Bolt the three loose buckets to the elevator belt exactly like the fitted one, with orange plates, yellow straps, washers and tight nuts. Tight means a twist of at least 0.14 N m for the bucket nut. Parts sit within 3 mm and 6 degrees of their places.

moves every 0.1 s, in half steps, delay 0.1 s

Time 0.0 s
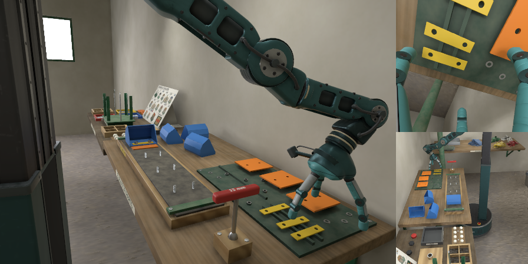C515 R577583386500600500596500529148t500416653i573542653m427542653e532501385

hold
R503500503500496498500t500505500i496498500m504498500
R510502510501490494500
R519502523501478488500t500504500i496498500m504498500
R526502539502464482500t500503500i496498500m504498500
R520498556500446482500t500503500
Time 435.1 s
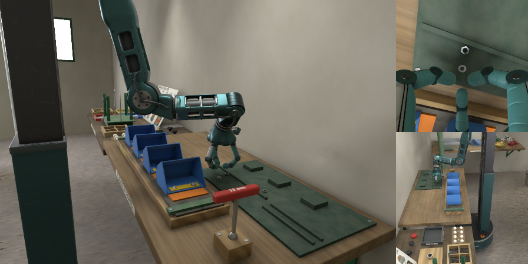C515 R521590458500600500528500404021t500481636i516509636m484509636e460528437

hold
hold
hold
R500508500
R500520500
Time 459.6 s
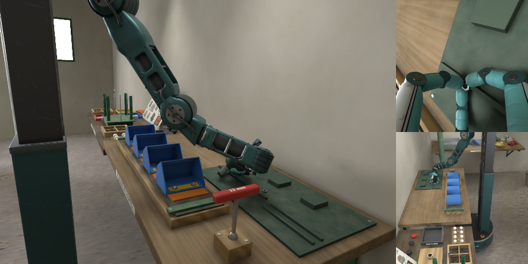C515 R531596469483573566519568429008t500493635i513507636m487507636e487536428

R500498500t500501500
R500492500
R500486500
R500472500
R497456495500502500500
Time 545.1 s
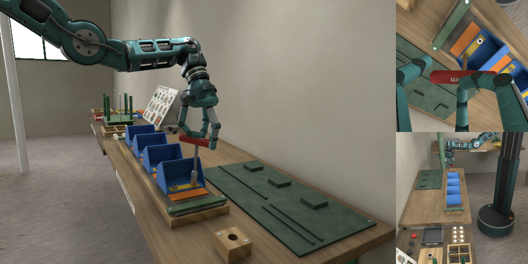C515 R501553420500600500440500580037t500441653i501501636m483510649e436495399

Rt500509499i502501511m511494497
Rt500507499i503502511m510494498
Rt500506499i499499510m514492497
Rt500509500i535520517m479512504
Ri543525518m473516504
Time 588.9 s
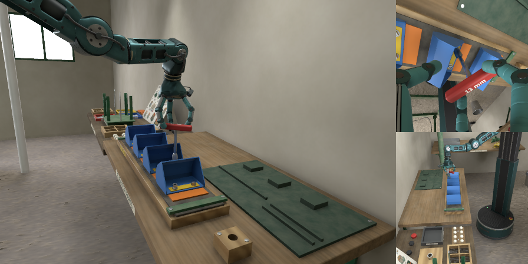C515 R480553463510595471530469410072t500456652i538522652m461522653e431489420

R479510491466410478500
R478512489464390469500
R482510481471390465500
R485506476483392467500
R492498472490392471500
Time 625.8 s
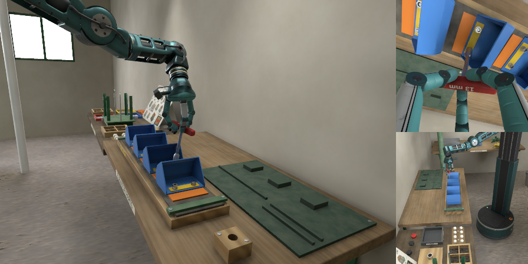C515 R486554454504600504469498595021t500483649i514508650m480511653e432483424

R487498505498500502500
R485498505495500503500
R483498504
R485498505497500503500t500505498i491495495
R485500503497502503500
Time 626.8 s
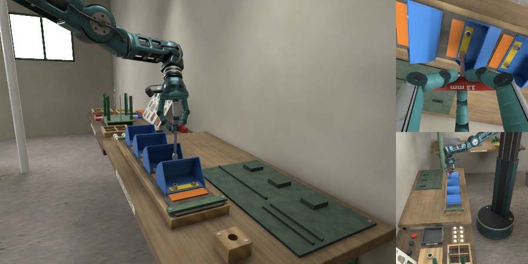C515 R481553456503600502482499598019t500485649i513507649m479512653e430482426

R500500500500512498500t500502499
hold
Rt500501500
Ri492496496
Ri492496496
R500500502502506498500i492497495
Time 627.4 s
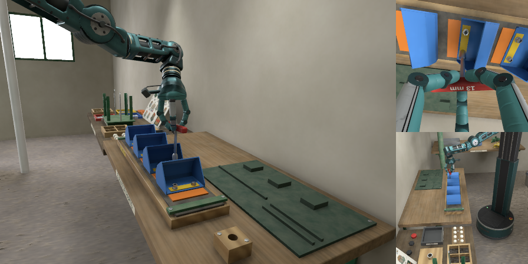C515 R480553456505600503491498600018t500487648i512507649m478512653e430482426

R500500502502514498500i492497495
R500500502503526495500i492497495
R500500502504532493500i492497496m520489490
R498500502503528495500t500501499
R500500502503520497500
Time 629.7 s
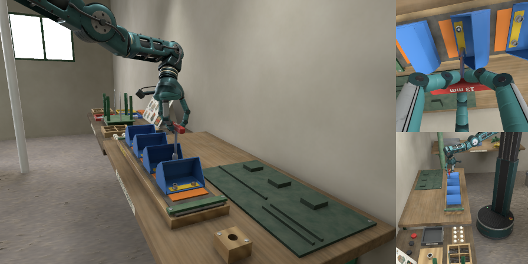C515 R480554457513599504522494597018t500488647i511506648m476514654e431481426

hold
hold
hold
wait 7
R504498501500494502500
R504498499499484504500
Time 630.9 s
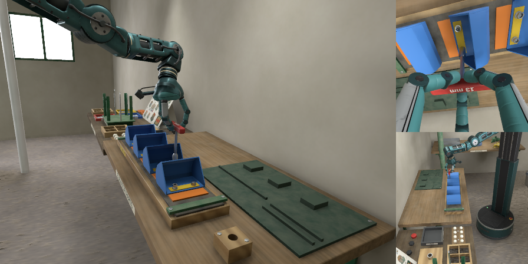C515 R480554457514599503524494597018t500488647i510506648m476514654e430481426

R504492499499476506500
R504484499499472506500
R509470506502480500500
R518452512506488491500m519489490
R529436519509488486500
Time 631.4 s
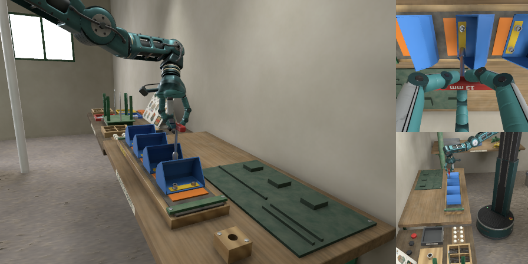C515 R482549458510599506504494600018t500487648i512507649m479512653e430484425

R539422527513486480500m518489491
R546420531513486478500m519489490
R541430528510486482500
R527446518507490487500
R513466507504496493500
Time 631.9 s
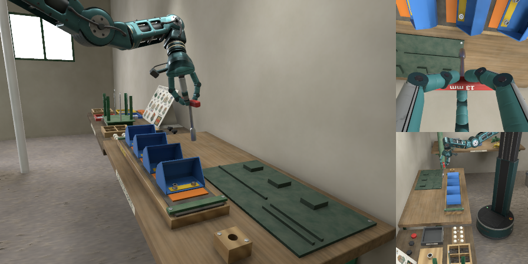C515 R492531464524596517490485598018t500487648i512507649m479512653e430483426

R502484502
R500492500
hold
hold
R500500500 B501500500
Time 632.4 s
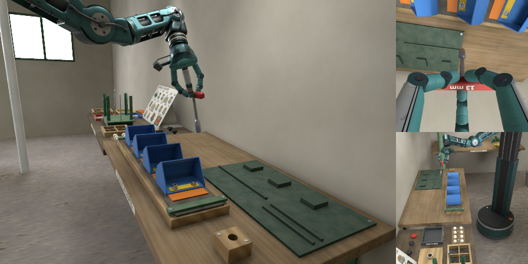C515 R493526465526595519488484598018t500487648i512507649m479512653e430482426

B510500498
B524500495
B534500500
B533501507
B522501508
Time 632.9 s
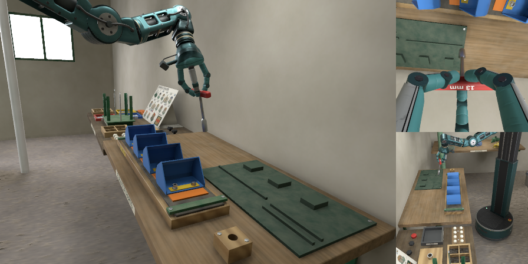C515 R500526467527595518492483598018t500487648i512507649m479512653e436482432

hold
hold
hold
hold
hold
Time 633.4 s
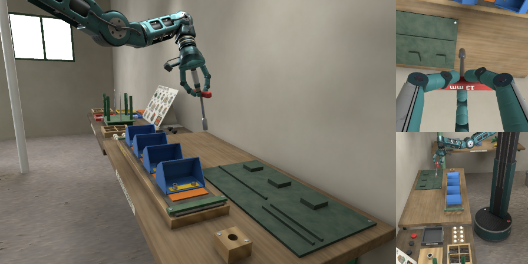C515 R500526477527595518490484598018t500487648i512507649m479512653e436482438

hold
hold
hold
hold
hold
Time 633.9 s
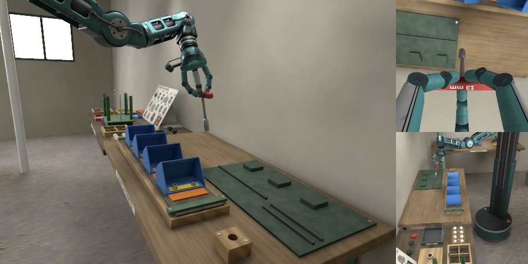C515 R501527477526595518490484598018t500487648i512507649m479512653e437482438

R496494501502490498500 B500500500
R493494513502478498500
R481484522500462500500
R464470523498444502500
R441460517493428503500
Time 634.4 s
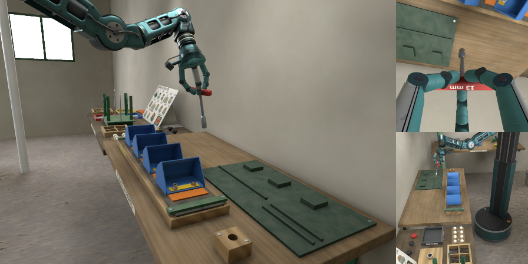C515 R499525478523594523474483595018t500487648i512507649m479512653e435485437

R421458515489418504500
R410464516485414505500
R406474517480414506500
R408494518479420503500
R414520515480426499500
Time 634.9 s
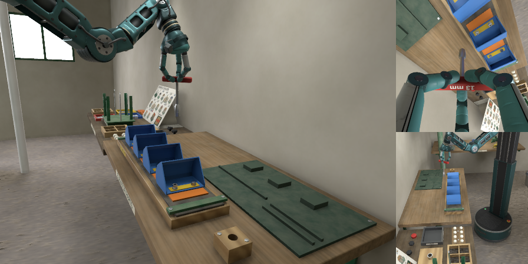C515 R474515484500598519413490548018t500487648i512507649m479512653e424495439

R434562510482442498500
R453594508488458497500
R474602504495476497500
R489590502498488498500
R498564500
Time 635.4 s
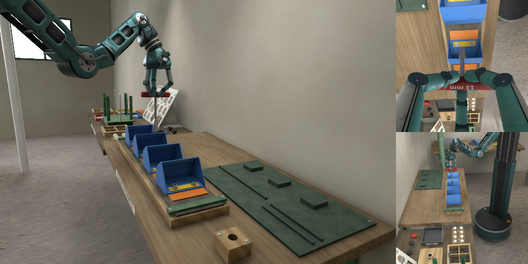C515 R461533486497600506401496510018t500487648i512507649m479512653e414506435

R500540500
R500516500
R498504500500500500500
hold
hold
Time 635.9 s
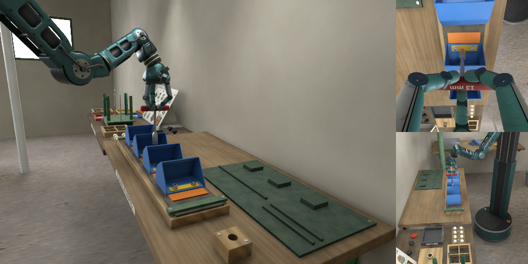C515 R461543486497600506400496508018t500487648i512507649m479512653e412509432

R507502504
R516510510
R522520513
R523526516
R516522512
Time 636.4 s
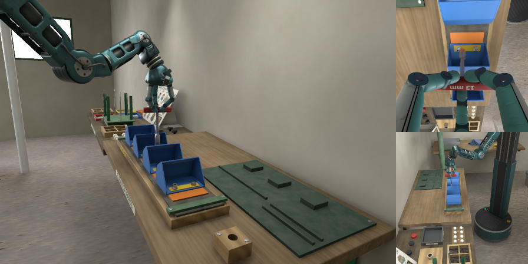C515 R463546488497600506400496508018t500487648i512507649m479512653e413507433

R507514506
R500510500
R498510500
R498510500
R500506500
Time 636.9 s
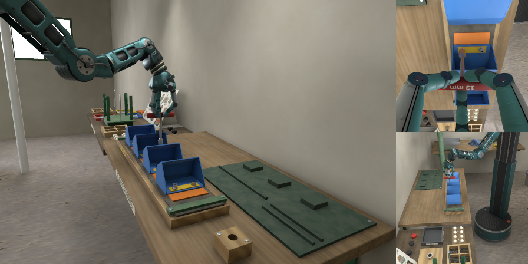C515 R466550490497600506400496508018t500487648i512507649m479512653e414506434

hold
hold
hold
R498504500t500508496i485491490m527484484
R498508500t500512493i480488485m532482478
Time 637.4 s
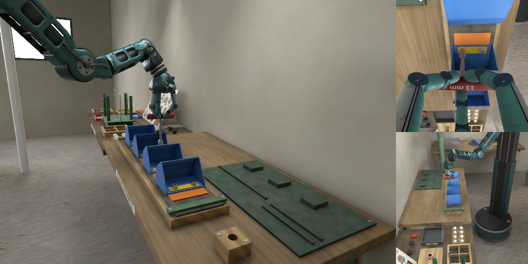C515 R466551490497600506400496508017t500487648i512507649m479512653e414507434

R500506500t500504497i488493492m524486486
Rt500489503i505503501m507496496
Rt500479505i517510504m494503499
Rt500478505i520511504m492504499
Rt500483503i518510503m491505500
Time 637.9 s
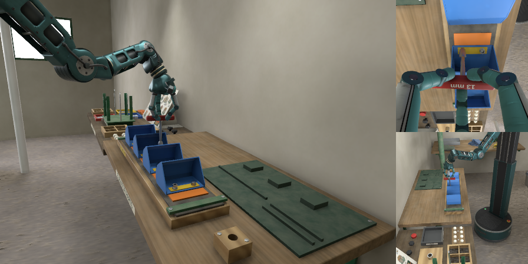C515 R466552490497600506400496508040t500470651i523513651m475514652e414507433

Rt500495501i507504501m495503500
Rt500501500i501501500m499501500
Ri498499500
hold
R500502498500504502500t500496500i503502500m497502500
R504502499498522508500t500490500i508505500m492505500
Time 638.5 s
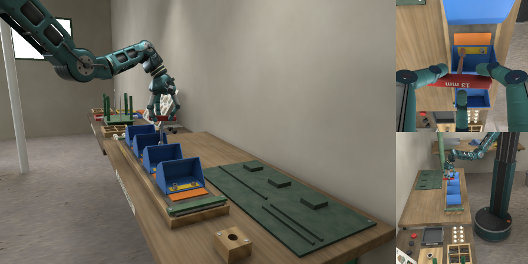C515 R466552490497600506400496508051t500466652i529517652m471517652e414507433

R509500498500542516500t500490500i509505500m491505500
R520504492507560541500
R526510485517572561500
R517510481530582558500
R499510479535590545500
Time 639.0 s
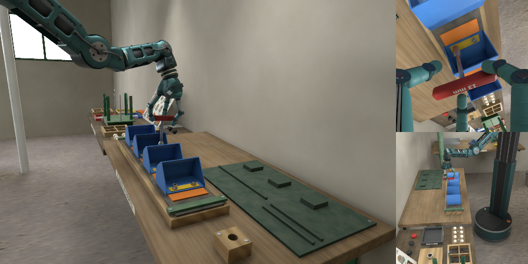C515 R468554488473595518418468547071t500456652i538522652m462522652e426496436

R484508482534598530500
R476506488533602518500
R471506493527606508500
R472504498520608503500
R476504505510606500500
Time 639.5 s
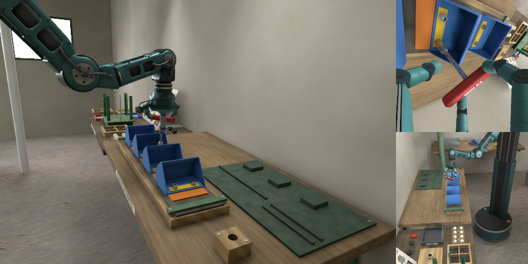C515 R465555486493574567491433574072t500456652i538522652m461522652e419514418

R479502510504606501500
R482500514502606500500
R484500517500606500500
R487500520499608504500
R491498523499610506500
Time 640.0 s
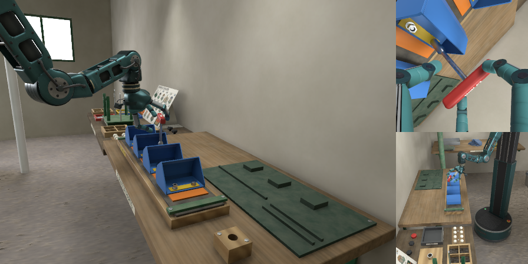C515 R461556488555571545555430545072t500456652i538522652m461522652e404520418

R495496523498610516500
R501494525500608527500
R507490524507606534500
R512488519514604538500
R513490513522602538500
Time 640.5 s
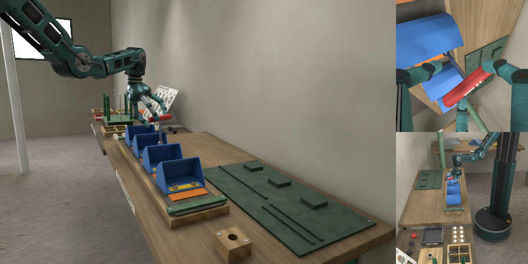C515 R460555494549584478576446464072t500456652i538522652m461522652e415497443

R514490509527596533500
R504498501512530511500
R490506490485446484500
R481512483475400466500
R482512480479390458500
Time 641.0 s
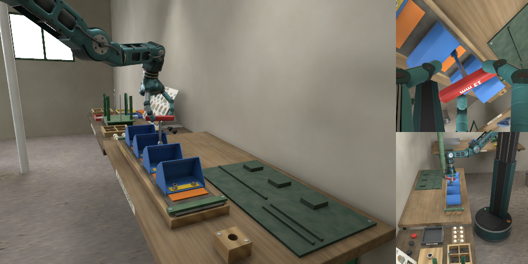C515 R461554494532591473567458439072t500456652i538522652m461522652e419493444

R490508473487388460500
R499500469495388466500
R507488471501390480500
R512478474502392490500
R517476481501392496500
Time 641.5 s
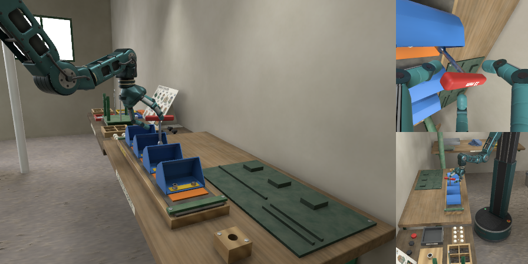C515 R460553489563572529566431528072t500456652i538522652m461522652e404519421

R518482486500390498500
R519486488498390498500
R522492493498392500500
R525496498494392501500
R526496502482388498500
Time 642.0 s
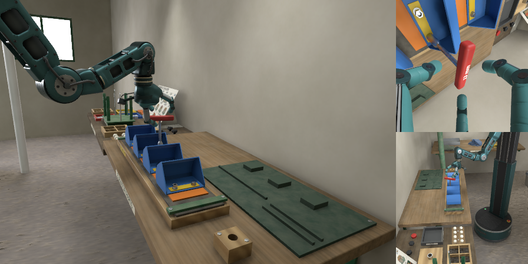C515 R464549486509572569510430571072t500456652i538522652m461522652e417515417

R525494506473386492500
R522490513467388482500
R514498518465390474500
R508518520467392464500
R503534515478418468500
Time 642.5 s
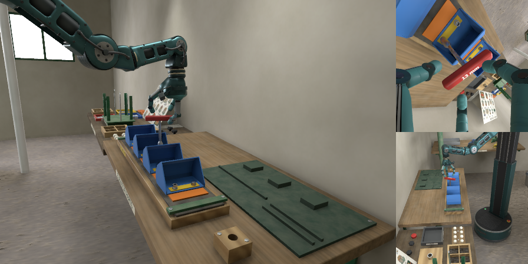C515 R469548487465587534437451560072t500456652i538522652m461522652e431495432

R496530499498500498500
R491520484519574525500
R487514476531606534500
R482512480535612528500
R474508488533612518500
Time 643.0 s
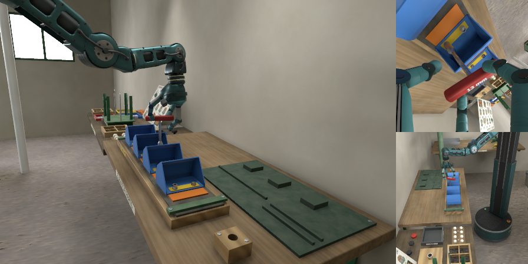C515 R468555487467585542446447565072t500456652i538522652m461522652e429499429

R468506497527612508500
R469504503516610502500
R473502508508608500500
R481500512504608499500
R482502514502610500500
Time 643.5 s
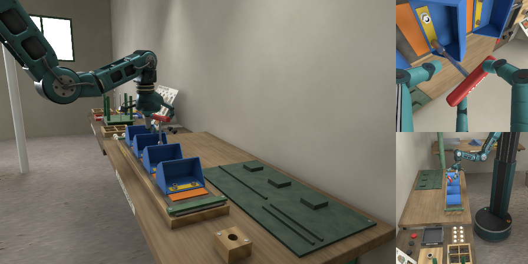C515 R462556487532571563531430564072t500456652i538522652m461523652e406521415

R486500517500610502500
R489500520499610504500
R492498525497610512500
R496494526497612522500
R502490525503612531500m501499500
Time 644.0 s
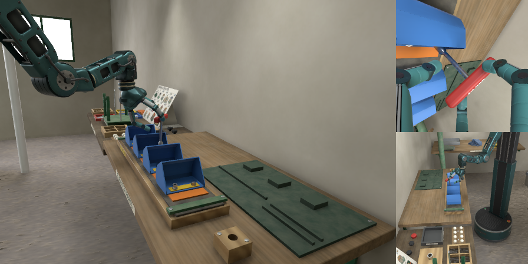C515 R460556491566575506575434505072t500456652i538522652m461523652e406510434

R509490523512612538500
R515490516522610540500
R518488512530608538500
R515490507526580529500
R506496501513536513500
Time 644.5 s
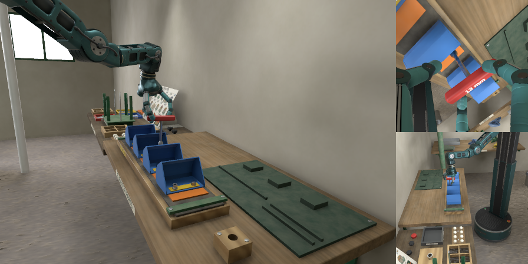C515 R462553496521594472555465424072t500456652i538522652m462522652e423491443

hold
R498502502
hold
hold
hold
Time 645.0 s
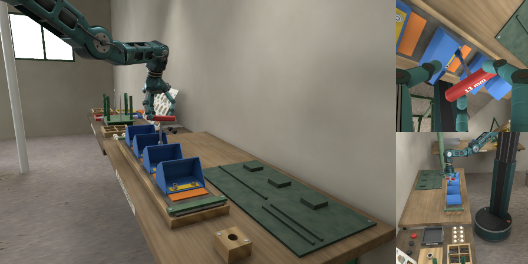C515 R462553496516595474550469419072t500456652i538522652m462522652e423491443

R500500498498494498500
R492504492487456487500
R482510488474414471500
R481512483472394463500
R485510478478392460500
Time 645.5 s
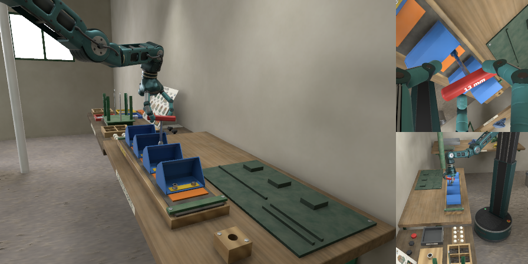C515 R461554494541588475573452451072t500456652i538522652m462522652e414499442

R492506473490390463500
R501498469499388469500
R509484471502388482500
R514476476502390490500
R518476484501392496500
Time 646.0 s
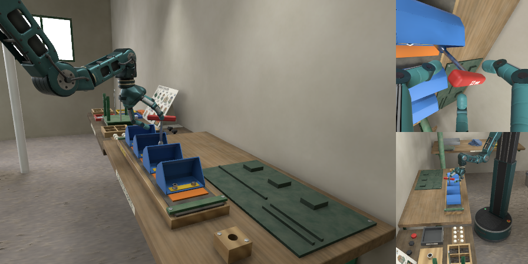C515 R460554489565572525568431525072t500456652i538522652m462522652e403517424

R520482486500392498500
R521488490498392500500
R524494495496392499500
R525496498492390500500
R526494502482388498500
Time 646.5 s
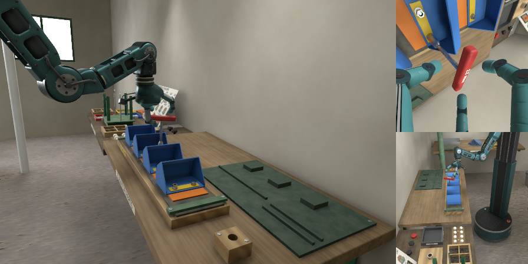C515 R464549486514572568514430570072t500456652i538522652m462522652e414517416

R525492508471386491500
R521490515465388482500
R514502520465390472500
R508524520470392462500
R501534513484432472500
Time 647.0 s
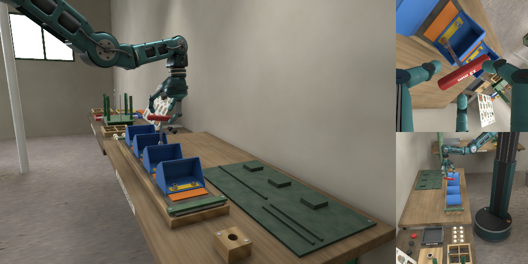C515 R470549488464588532434452558072t500456652i538522652m462522652e431494433

R493528494503516505500
R488518481520584527500
R486514478532610532500
R480512481535612526500
R474508488533612516500
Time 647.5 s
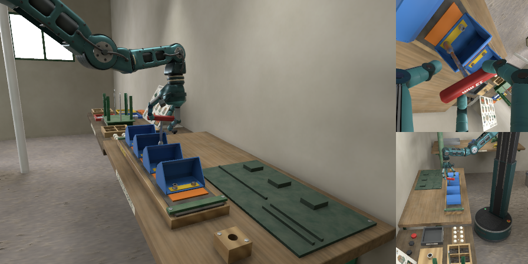C515 R468555487469584544449446567072t500456652i538522652m462522652e429501429

R468506497525612506500
R468504505514610501500
R473502510508608500500
R481500512504608501500
R484500515502608502500
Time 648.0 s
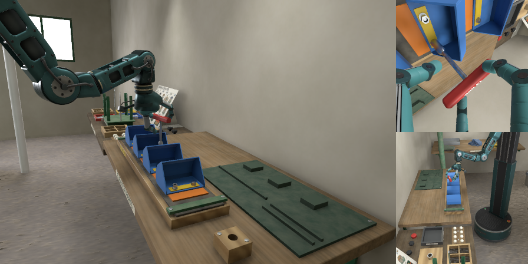C515 R462556487534571562534429562072t500456652i538522652m462522652e406521415

R488500518500610502500
R489500520497608503500
R492496525497610512500
R498494526499614522500
R504492526505614534500
